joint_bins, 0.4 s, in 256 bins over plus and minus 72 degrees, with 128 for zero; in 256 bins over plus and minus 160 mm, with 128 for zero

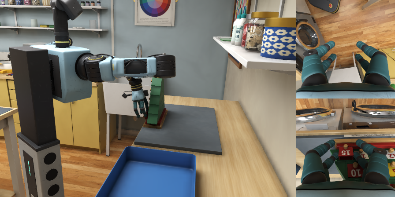R joints 100 57 -114 133 73 -85 49, 369 -222 959, 13 -21 -97, 87 49 1, 48, tips 18 -32 131, 19 32 131, -19 27 133, -19 -25 133. L joints 123 106 -105 132 95 -109 -45, 303 400 1081, -1 0 -100, -30 95 0, 50, tips 19 33 131, 19 -33 131, -19 -33 131, -19 33 131. Torso joints 749. Base. Camera -518 -1037 1417, 72 63 -30, 67 -75 2

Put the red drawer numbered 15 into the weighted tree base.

128 128 128 128 128 128 128 117 128 128 128 128 130 128 128 135 128 128 122 128 128 128 128 128 128 128 128 111 128 128 128 128 128 128 128 128 128 128 128 128 128 128 128 128
